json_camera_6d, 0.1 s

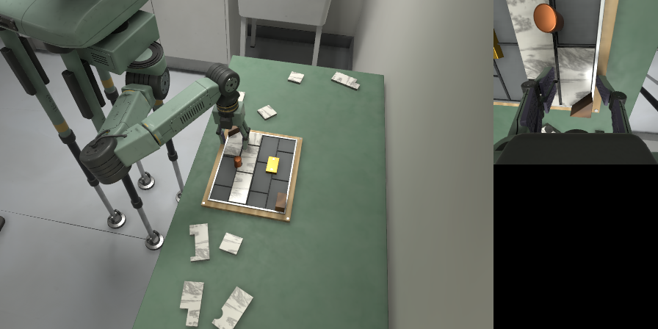R -40 -78 1179, 10 61 79, -97 -11 20, 64. Base. Camera 942, 0 -59 -80
{"arm": {"position": [-0.040, -0.078, 1.179], "rotation": [-0.204, 0.788, -0.581, -0.974, -0.105, 0.199], "gripper": 0.064}, "base": [0.000, 0.000, 0.000]}

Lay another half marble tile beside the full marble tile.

{"arm": {"position": [-0.040, -0.088, 1.167], "rotation": [-0.203, 0.789, -0.580, -0.975, -0.105, 0.198], "gripper": 0.064}, "base": [0.000, 0.000, 0.000]}
